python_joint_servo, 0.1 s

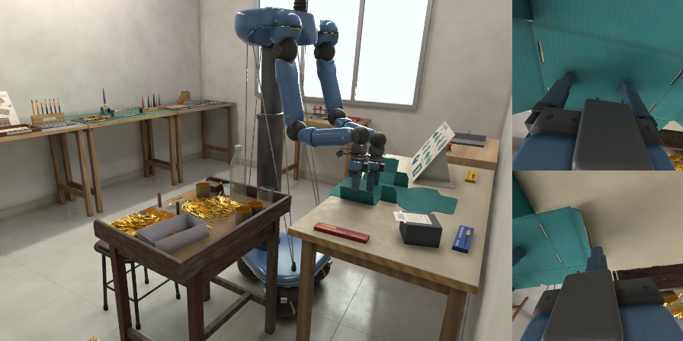R joints 9 8 94 1 -102 -10, 475 -279 79, 0 1 -100, 1 -100 -1, 0. L joints -31 18 67 0 -86 31, 478 -20 15, 0 0 -100, 1 -100 0, 90. Torso joints 745. Base. Camera 905 -1683 596, -53 79 -30, 83 56 2
right.servo_j([0.165, 0.132, 1.639, 0.012, -1.775, -0.169])
right.gripper.move(0.000)
left.servo_j([-0.534, 0.322, 1.176, -0.001, -1.497, 0.546])
left.gripper.move(0.090)
torso.move(0.745)
base.move(0.000, 0.000, 0.000)

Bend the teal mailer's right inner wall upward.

right.servo_j([0.335, 0.187, 1.520, 0.209, -1.780, -0.303])
left.servo_j([-0.534, 0.326, 1.139, 0.000, -1.469, 0.545])
torso.move(0.744)
